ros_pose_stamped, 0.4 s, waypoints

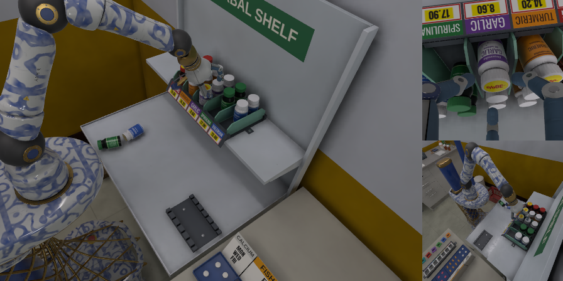R 652 -4 1061, 51 6 -86, 49 80 35, 61, tips 0 -36 146, 33 19 147, -36 21 146. Base. Camera 142 -658 1728, 42 50 -76, 81 -59 5
pose: {position: {x: 0.6523, y: -0.0037, z: 1.0613}, orientation: {x: 0.294, y: 0.918, z: 0.111, w: 0.243}}
gripper: {position: 0.0614}
thumb: {thumb_x: 0.0000, thumb_y: -0.0363, thumb_z: 0.1460}
index: {index_x: 0.0329, index_y: 0.0192, index_z: 0.1472}
middle: {middle_x: -0.0362, middle_y: 0.0208, middle_z: 0.1465}
base: {forward: 0.0000, left: 0.0000, turn_left: 0.000}

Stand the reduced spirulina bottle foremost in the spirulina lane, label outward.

pose: {position: {x: 0.6280, y: 0.0042, z: 1.0766}, orientation: {x: 0.360, y: 0.895, z: 0.095, w: 0.245}}
gripper: {position: 0.0579}
thumb: {thumb_x: 0.0000, thumb_y: -0.0365, thumb_z: 0.1470}
index: {index_x: 0.0319, index_y: 0.0182, index_z: 0.1463}
middle: {middle_x: -0.0327, middle_y: 0.0191, middle_z: 0.1464}
base: {forward: -0.0002, left: 0.0001, turn_left: 0.000}
